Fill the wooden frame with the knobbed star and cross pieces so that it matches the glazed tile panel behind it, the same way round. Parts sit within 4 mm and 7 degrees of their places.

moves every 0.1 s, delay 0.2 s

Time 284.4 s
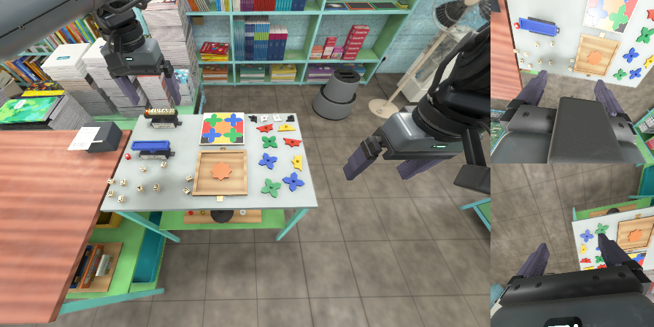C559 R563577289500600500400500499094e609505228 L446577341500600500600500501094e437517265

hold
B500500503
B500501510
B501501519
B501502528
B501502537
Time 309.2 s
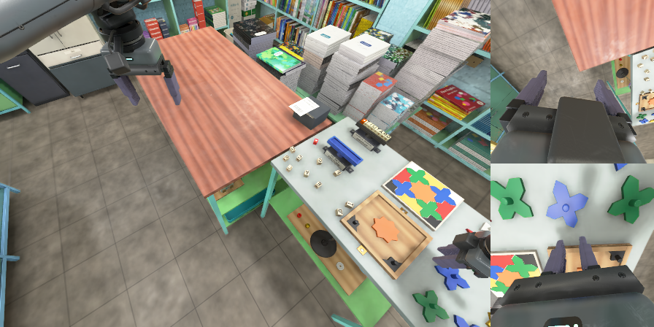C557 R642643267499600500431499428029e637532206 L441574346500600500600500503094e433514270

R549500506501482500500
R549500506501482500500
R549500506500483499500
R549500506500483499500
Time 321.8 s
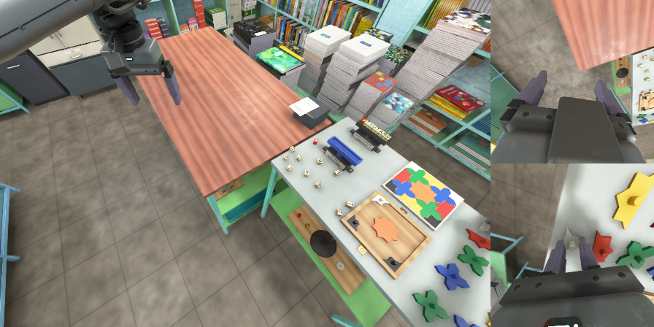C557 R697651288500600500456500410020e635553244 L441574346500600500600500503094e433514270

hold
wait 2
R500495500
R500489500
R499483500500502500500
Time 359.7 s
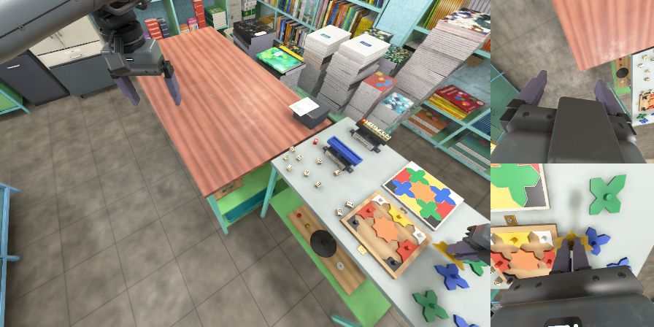C557 R639640270500600500567500426011e626516218 L441574346500600500600500503094e433514270

R447500510500501501500e498500512
R448500510500501501500e499501515
R449500510e498502519
R454501509500501500500e496503520
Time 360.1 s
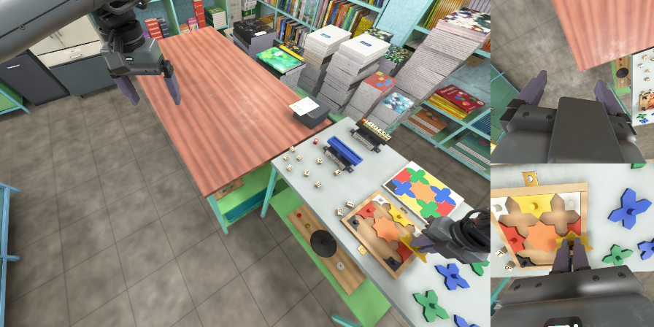C557 R618640274500600500566500425011e625515222 L441574346500600500600500503094e433514270

R462503507e496503521
R474508505
R486512503
R495512501
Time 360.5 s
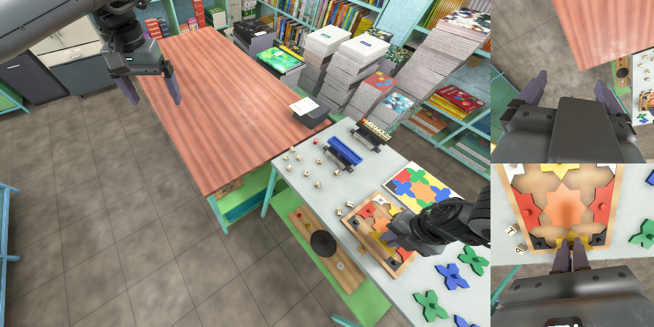C557 R599641277501600500565499424011e623516231 L441574346500600500600500503094e433514270

R499510501
R500506501
hold
hold
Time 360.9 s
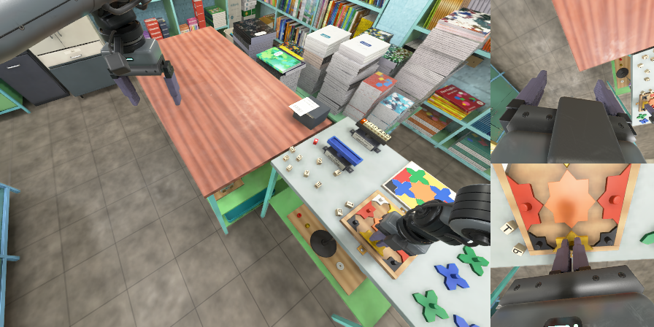C557 R597646278500600500565500424011e624520237 L441574346500600500600500503094e433514270

R500501499
R500502499
R500504499
R500506499
R500506499
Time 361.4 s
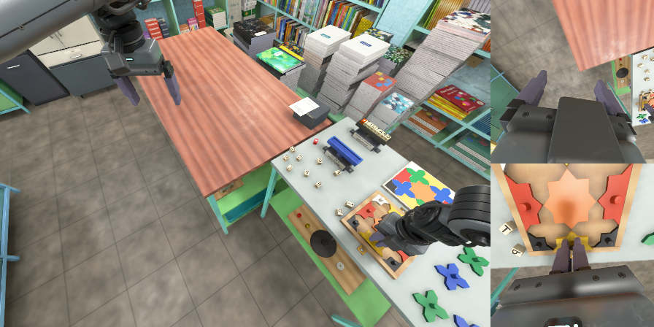C557 R597647278500600500565500424011e624520237 L441574346500600500600500503094e433514270

R500504500
R500502500
hold
hold
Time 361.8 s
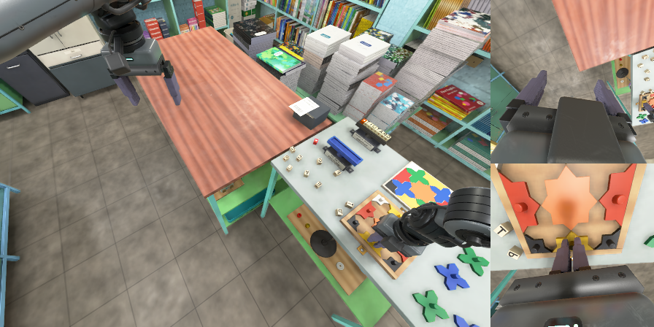C557 R597649277500600500565500424011e624522238 L441574346500600500600500503094e433514270

R500500500500500500518
hold
hold
hold
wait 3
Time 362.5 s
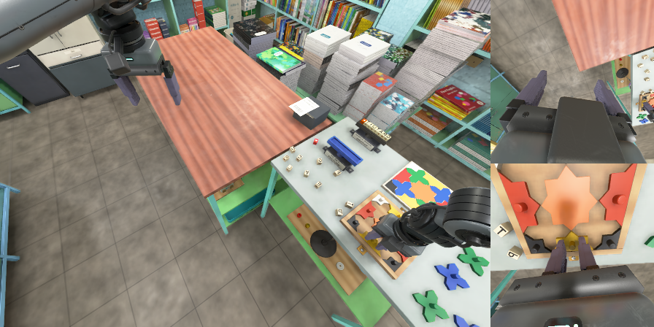C557 R597649277500600500565500424029e625522238 L441574346500600500600500503094e433514270

hold
R500496500
R500491499
R502488496
R505487492
R512490482500499500500
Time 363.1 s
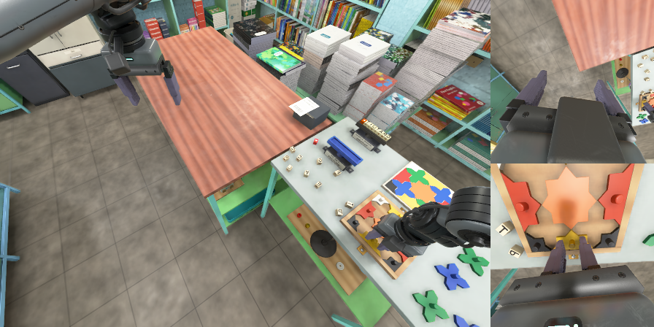C557 R597647277500600500565500424029e624520235 L441574346500600500600500503094e433514270

R519495472500498500500e503491468
R524499463e500489463
R526500458500499500500e497488461
R528500455500498500500e498492456
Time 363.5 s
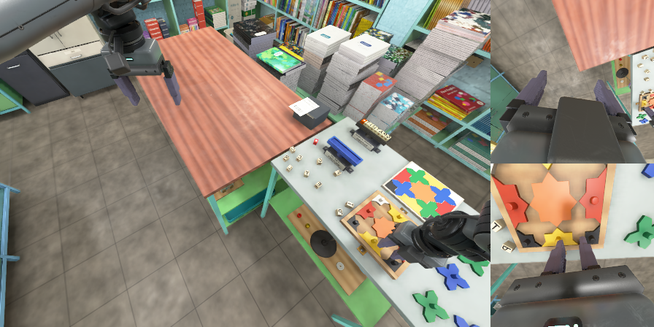C557 R603643267500600500566500425029e625515221 L441574346500600500600500503094e433514270

R529500456e497495455
R526500459499499500500e496498457
R523501463499498500500e495499463
R516503473e496499478
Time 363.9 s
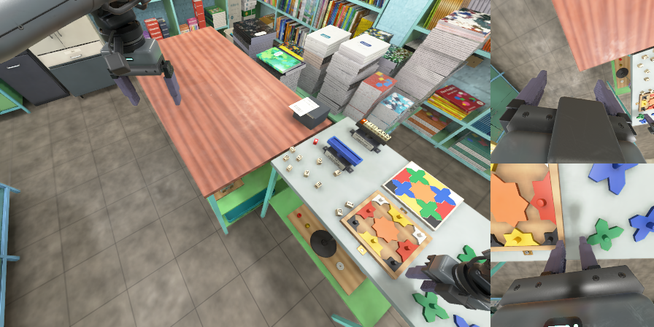C557 R614643251500600501568501427029e625513206 L441574346500600500600500503094e433514270

R510504484
R505505493
R502506498
hold
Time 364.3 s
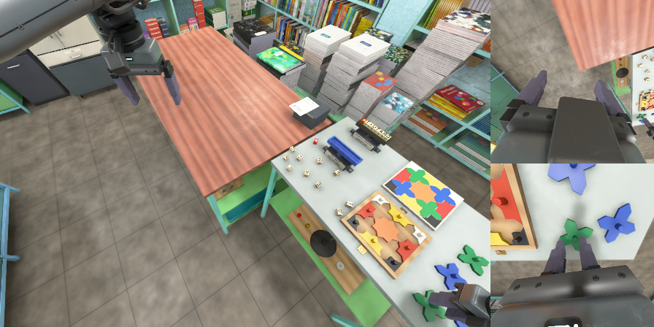C557 R622644238500600500569500428029e623513195 L441574346500600500600500503094e433514270

hold
hold
R500505500
R500510500
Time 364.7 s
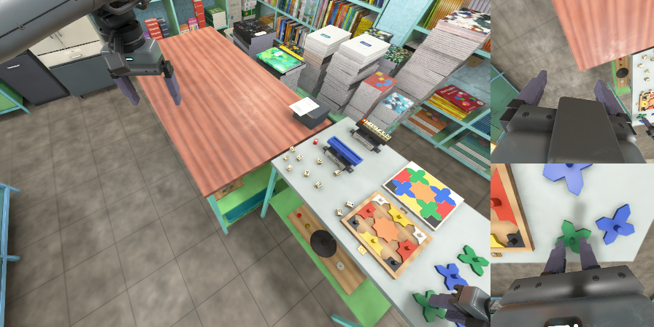C557 R622646238500600500569500428029e624513196 L441574346500600500600500503094e433514270

R499511500
R499510500
R500506500
hold
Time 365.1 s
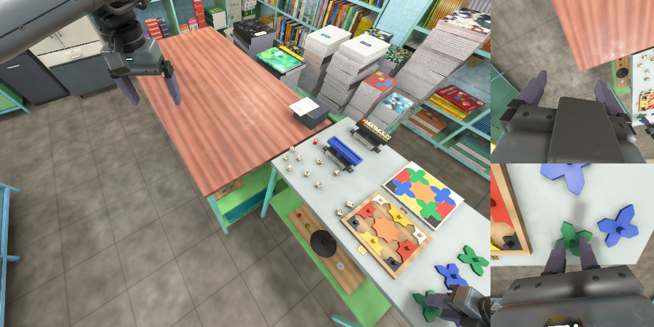C557 R622649238500600500569500428029e626516198 L441574346500600500600500503094e433514270

hold
R501500499500499500472
hold
R500500500
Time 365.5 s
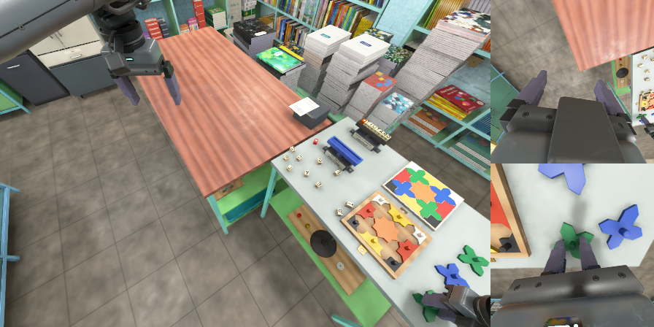C557 R622651238500600500569500428029e627517198 L441574346500600500600500503094e433514270

hold
hold
hold
hold
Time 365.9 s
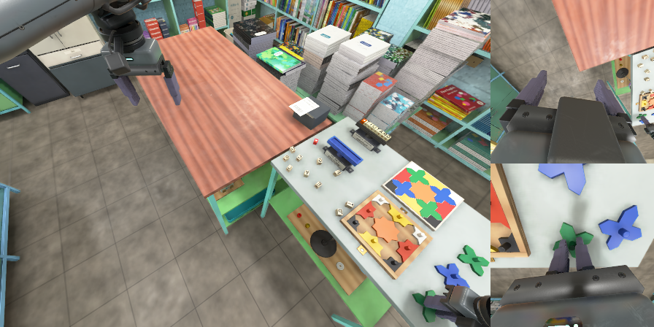C557 R622651238500600500570500428012e627517198 L441574346500600500600500503094e433514270

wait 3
R500495500
R500489501500501500500
R499483502
R498480505500502500500
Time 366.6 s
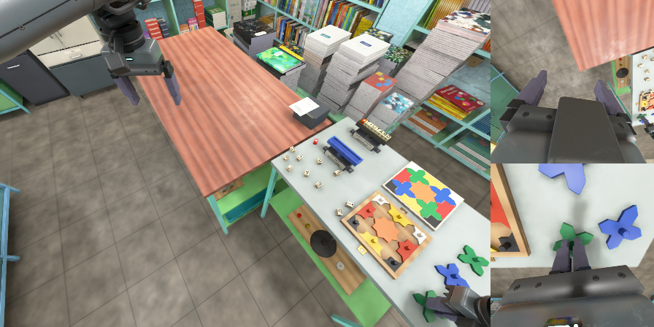C557 R622649238500600500570500428011e626515197 L441574346500600500600500503094e433514270

R494483514500506500500e498501490
R491487523500508500500e508511496
R487492532500509500500
R484497539500510500500
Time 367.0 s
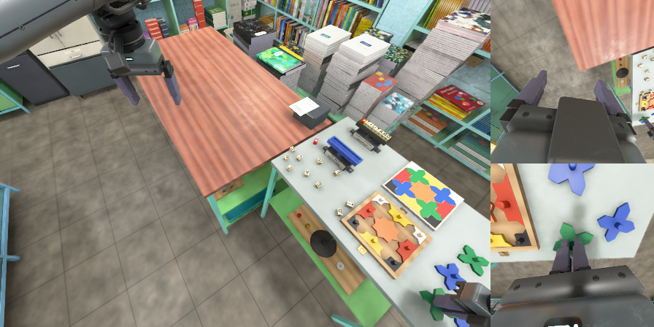C557 R620641242500600500565500424011e625515194 L441574346500600500600500503094e433514270

R483501542500510500500
R483501542500510500500
R484501538500510500500
R487503532500510500500
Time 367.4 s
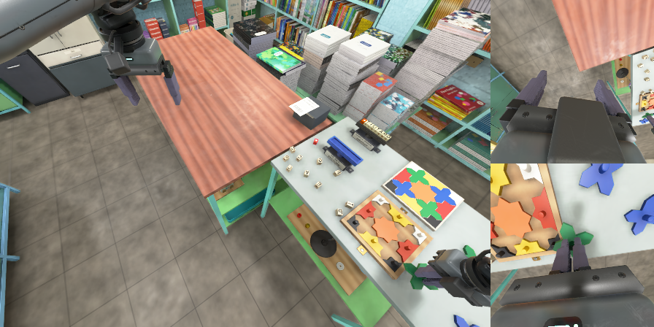C557 R613640259500600500553500415011e632524207 L441574346500600500600500503094e433514270

R491508521501508500500
R496512511501505500500
R498512505
R499510502
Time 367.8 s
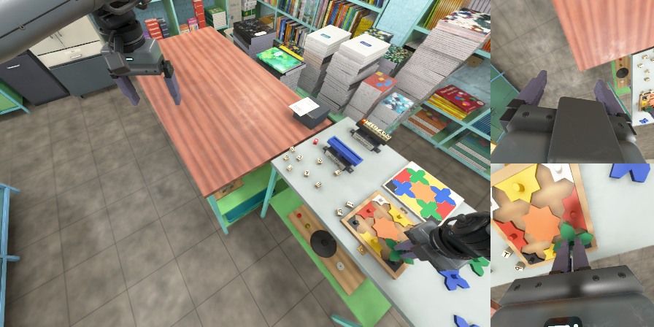C557 R608642271500600500541500409011e636531216 L441574346500600500600500503094e433514270

R500506500500500500500
hold
hold
hold
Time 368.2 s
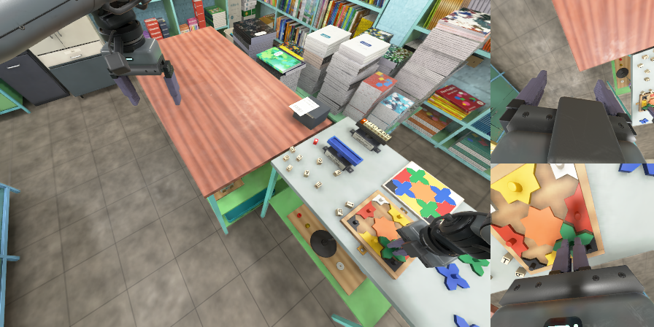C557 R608646272500600500540500408011e638535218 L441574346500600500600500503094e433514270

R500501500
R500502500
R500504501
R500505500
R500505500
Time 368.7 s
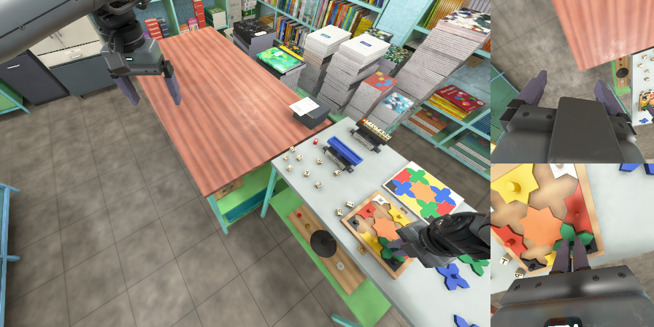C557 R608647272500600500540500408011e638536219 L441574346500600500600500503094e433514270

R500505500
hold
hold
hold
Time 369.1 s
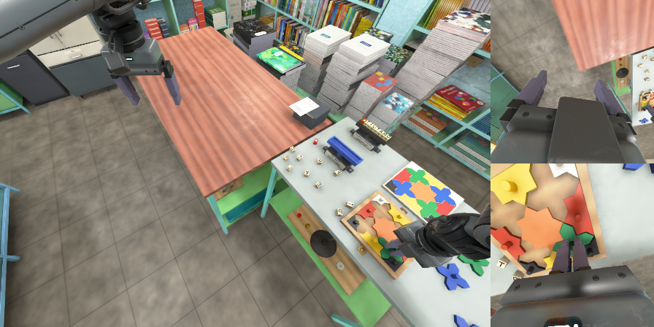C557 R608649272500600500540500408011e638537219 L441574346500600500600500503094e433514270

R500500500500500500517
hold
hold
hold
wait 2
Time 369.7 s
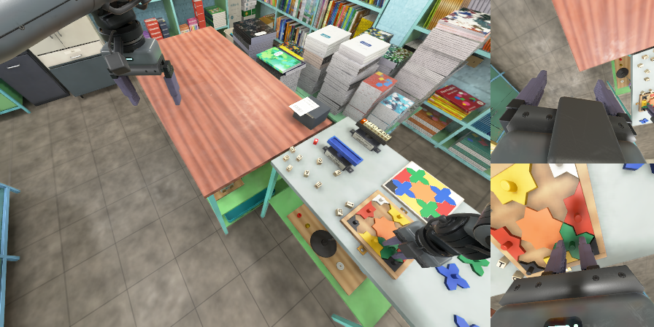C557 R608649272500600500540500408028e638537219 L441574346500600500600500503094e433514270

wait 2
R500496500
R501491499
R503487497
R505487492
R511491482
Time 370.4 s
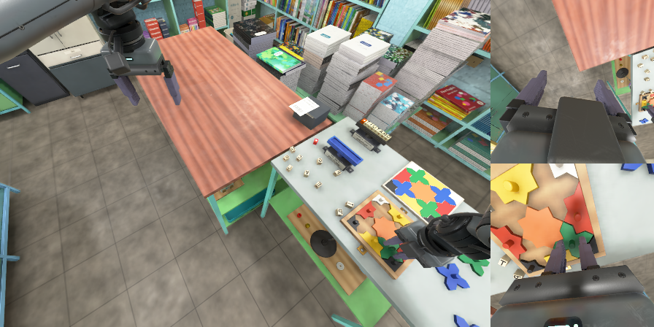C557 R608647272500600500540500408028e638536218 L441574346500600500600500503094e433514270

R518496471e488475474
R524498463
R527499458
R527500457500499500500
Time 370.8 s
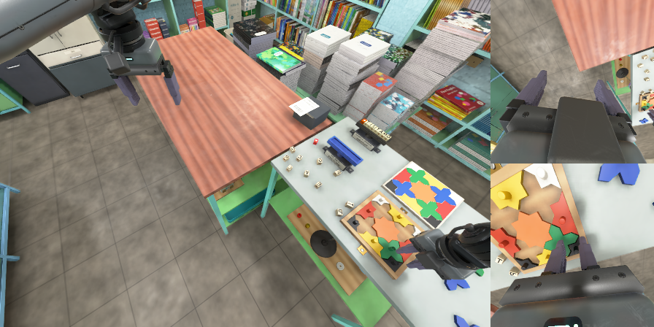C557 R614643262500600500540500408028e633524206 L441574346500600500600500503094e433514270

R527500456
R528500456
R528500456
R525500459
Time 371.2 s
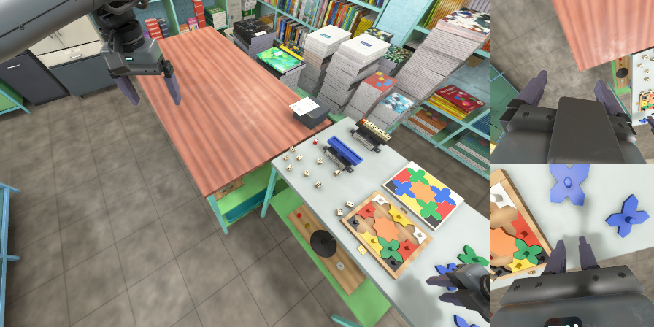C557 R627643243500600500541500409028e625515192 L441574346500600500600500503094e433514270

R522500464
R516502475
R510505485
R505506493
